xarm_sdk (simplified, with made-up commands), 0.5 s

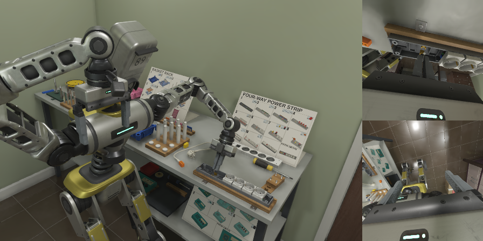R 282 -192 471, 0 0 -100, 0 -100 0, 110. L 292 368 62, 0 -43 -90, 100 1 0, 5. Base. Camera 775 -522 793, -55 70 -45, 77 64 5
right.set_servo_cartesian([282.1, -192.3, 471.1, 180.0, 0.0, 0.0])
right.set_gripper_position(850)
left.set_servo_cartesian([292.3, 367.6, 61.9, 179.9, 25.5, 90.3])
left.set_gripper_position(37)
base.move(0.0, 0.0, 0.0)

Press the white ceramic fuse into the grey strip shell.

right.set_servo_cartesian([282.3, -192.2, 471.1, 180.0, 0.0, 0.0])
left.set_servo_cartesian([288.8, 365.9, 54.9, 179.9, 25.5, 91.2])
left.set_gripper_position(0)
base.move(0.2, 0.0, 0.0)
